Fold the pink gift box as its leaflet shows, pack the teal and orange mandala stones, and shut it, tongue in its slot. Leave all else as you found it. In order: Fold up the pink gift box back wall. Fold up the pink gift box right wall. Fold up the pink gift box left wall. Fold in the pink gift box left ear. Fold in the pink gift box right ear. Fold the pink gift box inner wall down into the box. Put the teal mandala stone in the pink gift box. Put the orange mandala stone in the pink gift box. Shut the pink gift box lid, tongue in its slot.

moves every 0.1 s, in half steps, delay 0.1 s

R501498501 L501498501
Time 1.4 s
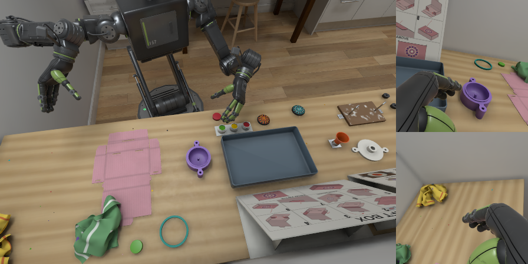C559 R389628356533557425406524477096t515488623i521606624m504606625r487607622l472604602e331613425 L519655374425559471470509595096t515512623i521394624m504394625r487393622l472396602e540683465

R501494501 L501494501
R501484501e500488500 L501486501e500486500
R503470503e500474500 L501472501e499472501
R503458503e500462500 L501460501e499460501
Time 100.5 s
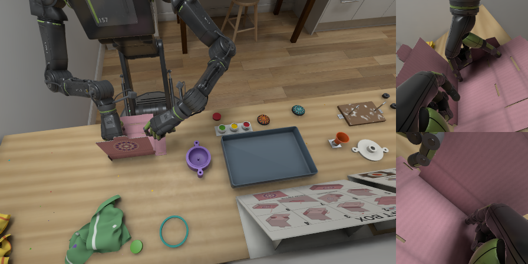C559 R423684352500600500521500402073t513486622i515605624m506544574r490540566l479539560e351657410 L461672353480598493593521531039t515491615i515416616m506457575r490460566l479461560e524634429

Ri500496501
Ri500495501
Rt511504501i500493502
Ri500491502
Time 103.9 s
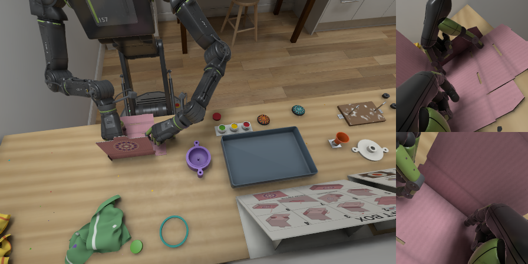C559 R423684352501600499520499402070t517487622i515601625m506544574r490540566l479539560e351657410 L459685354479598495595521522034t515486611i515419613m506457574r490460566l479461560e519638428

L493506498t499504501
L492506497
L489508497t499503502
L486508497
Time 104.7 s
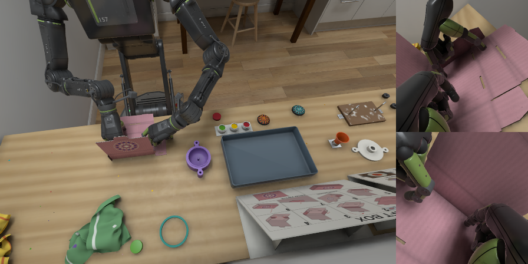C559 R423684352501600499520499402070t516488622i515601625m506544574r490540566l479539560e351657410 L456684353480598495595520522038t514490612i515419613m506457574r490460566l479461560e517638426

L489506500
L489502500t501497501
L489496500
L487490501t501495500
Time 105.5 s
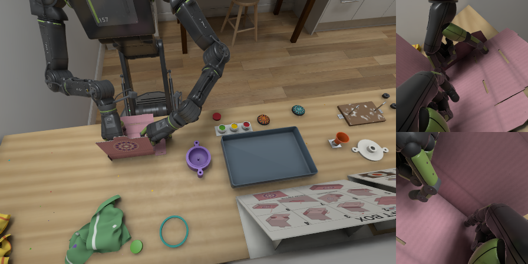C559 R423684352501600499520499402069t516488622i515600625m506544574r490540566l479539560e351657410 L455681353480598495595520522040t514492614i515419613m506457574r490460566l479461560e518637426

L473476498t501491496
L469478499
L472486499t501492497
L483496500
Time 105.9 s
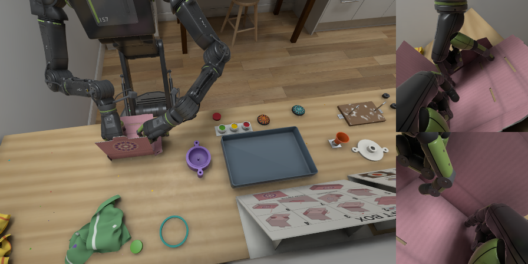C559 R423684352501600499520499402069t515488622i514600625m506544574r490540566l479539560e351657410 L452676352480598495595520522034t515487611i515419613m506457574r490460566l479461560e517636424

Ri503491503 Lt501498500
Lt501499501
Lt501500502
Ri502492502 Lt501501502
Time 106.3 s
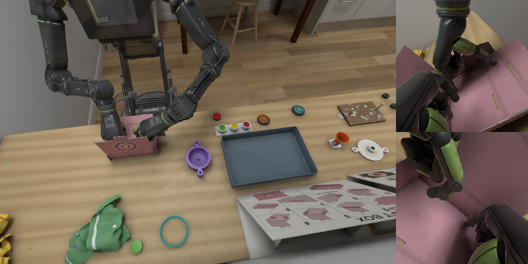C559 R423684352501600499520499402069t516488622i515600626m506544574r490540566l479539560e351657410 L451675352480598495595521522032t515484609i515419613m506457574r490460566l479461560e517636423

Ri502493501
Ri502495501 Lt502501503
hold
Ri502495501 L500504503t502500502
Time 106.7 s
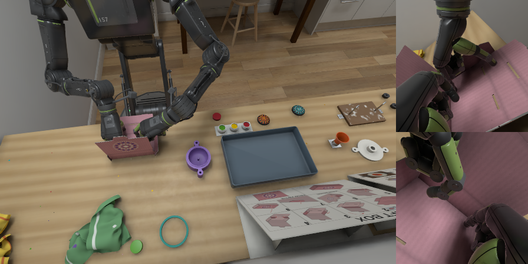C559 R423684352501600499520499402069t516488622i515600625m506544574r490540566l479539560e351657410 L451675352480598495595521522034t515487610i515419613m506457574r490460566l479461560e517636423

L511504506t502499502
L520508509
Ri502494502 L522512512
Ri502493502 L524518513500500500500t500499500
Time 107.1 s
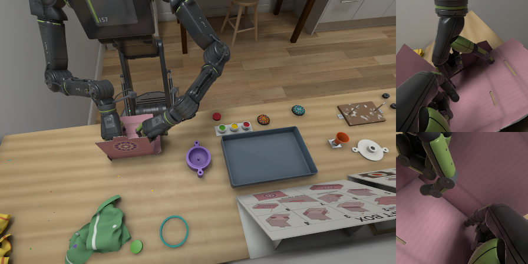C559 R423684352501600499520499402069t516488622i516600625m506544574r490540566l479539560e351657410 L453676353480598495595521522036t516488613i515419613m506457574r490460566l479461560e518636425

L519524515t499500499
L511526514
L500526514t499501499
L490520504
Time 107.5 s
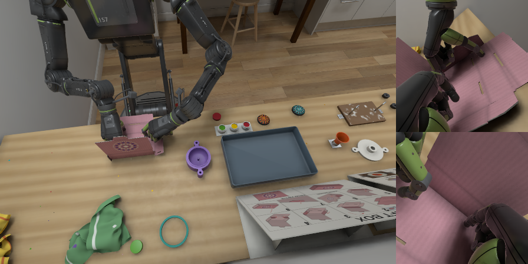C559 R423684352501600499520499402069t516488622i516600625m506544574r490540566l479539560e351657410 L457681356480598495595521522035t516488612i515419613m506457574r490460566l479461560e520638429

L483512488
Ri502492502 L481502477
L479494478
L479488484
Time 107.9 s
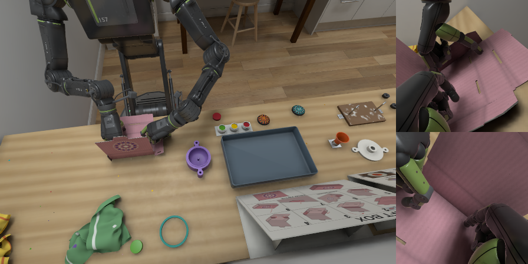C559 R423684352501600499520499402069t516488622i516600625m506544574r490540566l479539560e351657410 L454684355480598495595521522035t515488612i515419613m506457574r490460566l479461560e517639427

L480482491
L480482497
L479482498
L480486497
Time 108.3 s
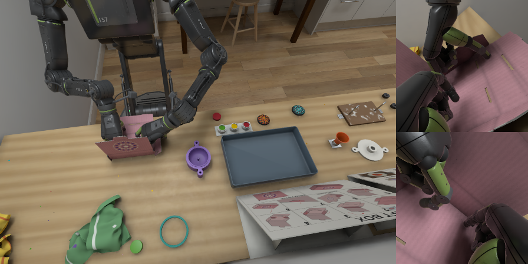C559 R423684352501600499520499402069t516488622i515600625m506544574r490540566l479539560e351657410 L450681352480598495595521522036t515489612i515419613m506457574r490460566l479461560e515638424

L483490497
Ri501493502 L490496498
L494498500t499499499
Lt499498499
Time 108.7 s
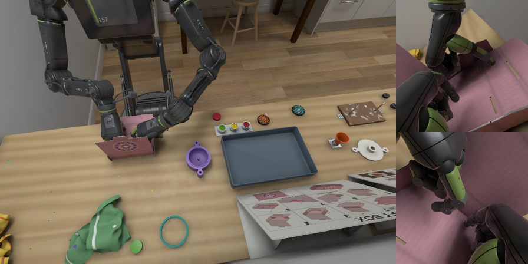C559 R423684352501600499520499402069t516488622i515600625m506544574r490540566l479539560e351657410 L447679352480598495595521522036t515489612i515419613m506457574r490460566l479461560e514638423

hold
Ri502494501
Ri502495501
Ri502496501
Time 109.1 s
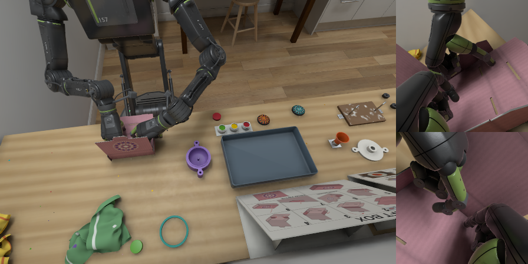C559 R423684352501600499520499402069t516488622i515600626m506544574r490540566l479539560e351657410 L446679352480598495595521522035t515488612i515419613m506457574r490460566l479461560e514638423

hold
hold
R498514504 L497498500e503494494
R498512504 L496498498
Rt503503500 L493496498
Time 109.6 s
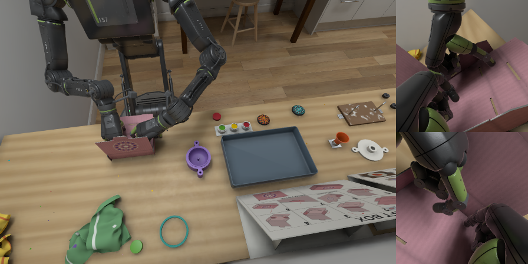C559 R423684352501600499520499402069t516488622i515600625m506544574r490540566l479539560e351657410 L446679352480598495595521522035t515488612i515419613m506457574r490460566l479461560e514638422

L492496500
L492496500
L492496500
hold
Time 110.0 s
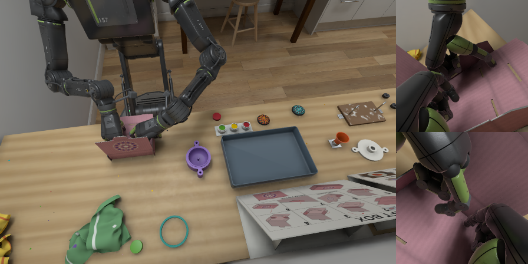C559 R423684352501600499520499402069t516488622i515600625m506544574r490540566l479539560e351657410 L446679352480598495595521522036t515489612i515419613m506457574r490460566l479461560e514637422

L494496500
L504496502500498503500t500498499
L518494505498496504500
L527494508497494506500
L527498508498492507500
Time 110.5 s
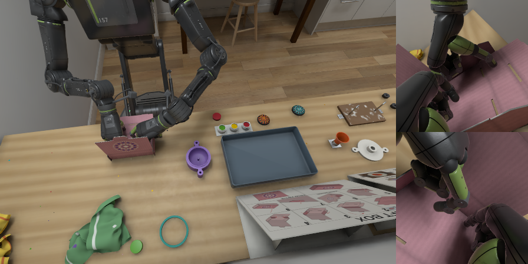C559 R423684352501600499520499402069t517488622i516600625m506544574r490540566l479539560e351657410 L447679352478597495595522523035t515488611i515419613m506457574r490460566l479461560e515638423

L518500505t500501501
hold
hold
Ri501496501
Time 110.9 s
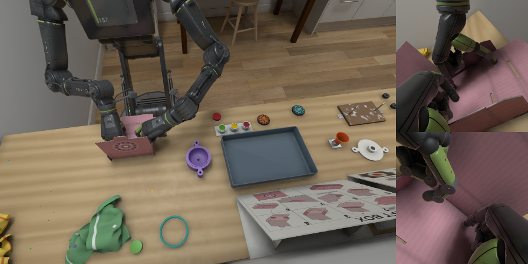C559 R423684352501600499520499402069t517488622i516600625m506544574r490540566l479539560e351657410 L451678353475597493593526526036t515488612i515419613m506457574r490460566l479461560e518638427

L499498501
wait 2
Rt502503501
Ri501495501
L499498501499498501500
L494496505497490508500
L491496511492480515500
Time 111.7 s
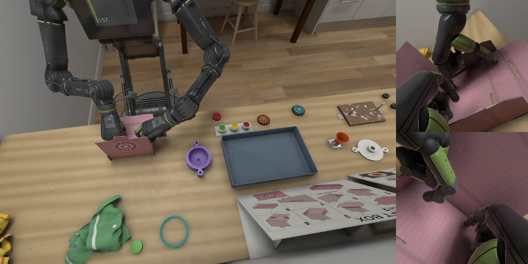C559 R423684352501600499520499402069t516488622i516600625m506544574r490540566l479539560e351657410 L450678353474596492592527527036t515488612i515418613m506457574r490460566l479461560e518638427

Ri501494501 L495496515491472517500
L502498520492468515500
Ri501493502 L505498523491468514500
Ri501492502 L505498523491468514500
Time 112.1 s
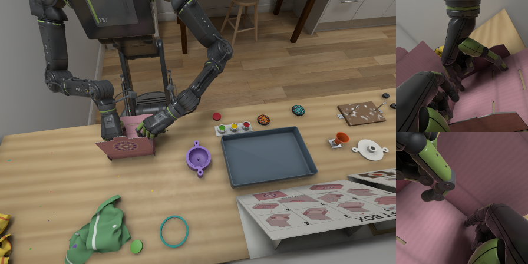C559 R423684352501600499520499402069t516488622i515600625m506544574r490540566l479539560e351657410 L450678356466592481581539544036t515488612i515418613m506457574r490460566l479461560e522642437

Ri501491502 L504500521493466513500
L504500521493466513500
L501502521493466510500
L497504523493466507500
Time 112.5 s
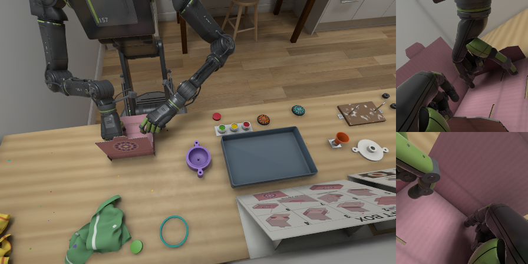C559 R423684352501600499520499402068t516488622i515600625m506544574r490540566l479539560e351657410 L451677360464587466564549559036t515488612i515418613m506457574r490460566l479461560e526645450

L495504521493466504500
L497504520494466503500
L498506518494464503500
L495506518494466503500
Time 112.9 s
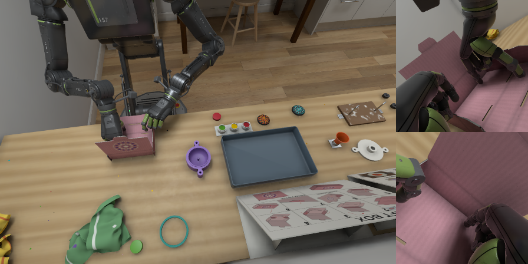C559 R423684352501600499520499402068t516488622i515600625m506544574r490540566l479539560e351657410 L450678364471584454545554571036t515488612i515418613m506457574r490460566l479461560e517656465

L488504511499480501500
L479502501500496500500
L471500492499500499500
L466502488497498500500
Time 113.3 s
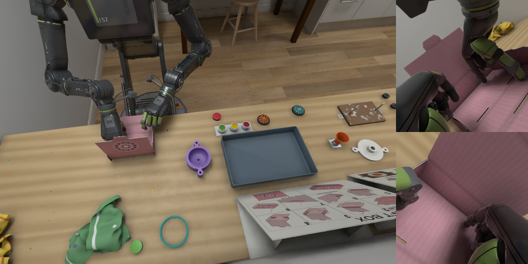C559 R423684352501600499520499402067t517489622i516599625m506544574r490540566l479539560e351657410 L447679365475583449536556574036t515488612i515418613m506457574r490460566l479461560e503665474

L469500482497490500500
L472498477497484500500
L480498470499478501500t501499500e418522498
L487500466499474501500e420516494
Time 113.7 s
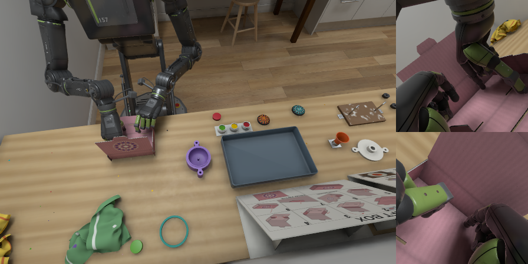C559 R423684352501600499520499402067t516489622i515599625m506544574r490540566l479539560e351657410 L442678361480581446529558576036t514489612i515418613m506457574r490460566l479461560e491669473

L495500463497470500500e415512492
L504500463499468499500e417508491
L511500468500472500500e438502487
L515500472500476500500e461500485
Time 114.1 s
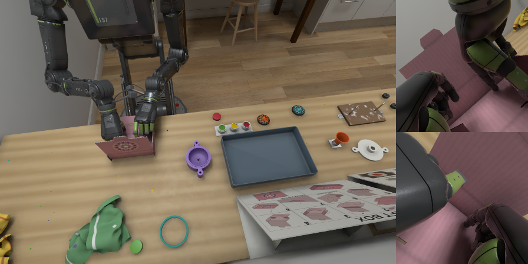C559 R423684352501600499520499402067t517489622i516599625m506544574r490540566l479539560e351657410 L442678353491581442512559580036t515488612i515418613m506457574r490460566l479461560e474672471

L516500479500482500500t500499499e475500488
L516498485500486500500e482500490
Ri500492502 L516498488499488499500e487498493
L516500488499488499500e490498493
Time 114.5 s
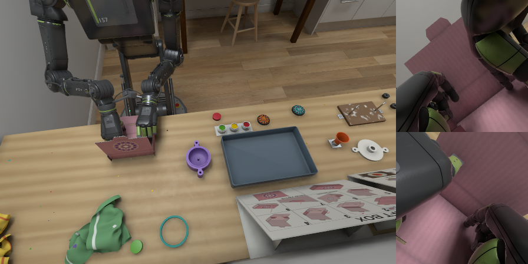C559 R423684352501600499520499402067t517489622i516599625m506544574r490540566l479539560e351657410 L445678349499581441501559581035t516488611i515418613m506457574r490460566l479461560e467672468

L510500493500492500500e495500494
hold
Lt499500501
hold
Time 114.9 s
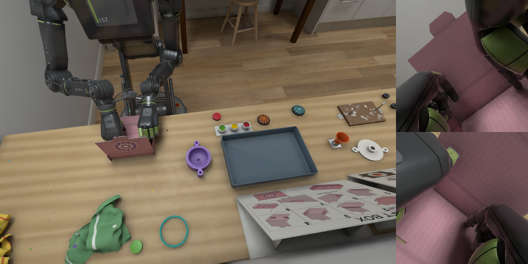C559 R423684352501600499520499402067t517489622i515599626m506544574r490540566l479539560e351657410 L447679348502581441497559581035t516487611i515418613m506457574r490460566l479461560e466672467

Ri500493501 Lt499501501
hold
Ri501494501
hold
hold
Ri501493501
Ri501492502
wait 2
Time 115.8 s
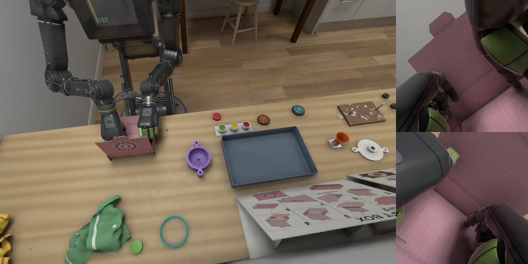C559 R423684352501600499520499402067t517489622i516599625m506544574r490540566l479539560e351657410 L447679348502581441497559581036t515488612i515418613m506457574r490460566l479461560e466672467

Lt500500499
hold
Ri500493501
hold
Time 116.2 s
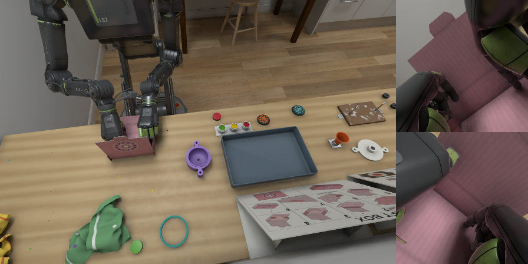C559 R423684352501600499520499402067t517489622i516599626m506544574r490540566l479539560e351657410 L447679348502581441497559581035t515488611i515418613m506457574r490460566l479461560e466672467

hold
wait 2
Lt499500501
hold
hold
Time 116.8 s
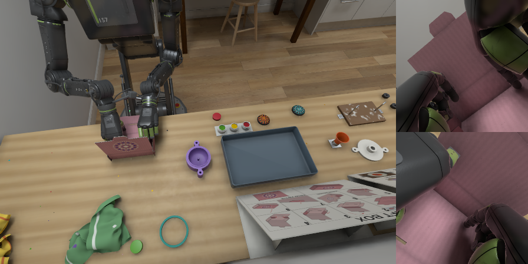C559 R423684352501600499520499402067t517489622i515599625m506544574r490540566l479539560e351657410 L447679348502581441497559581036t515488612i515418613m506457574r490460566l479461560e466672467

hold
hold
L503500497
hold
hold
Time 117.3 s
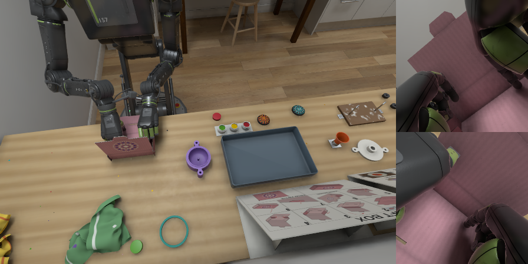C559 R423684352501600499520499402067t517489622i515599625m506544574r490540566l479539560e351657410 L447679348502581441497559581036t515488612i515418613m506457574r490460566l479461560e466672467

Lt500500499
Ri501492502
hold
L498498504500504500500
L491498511503510500500e534500501
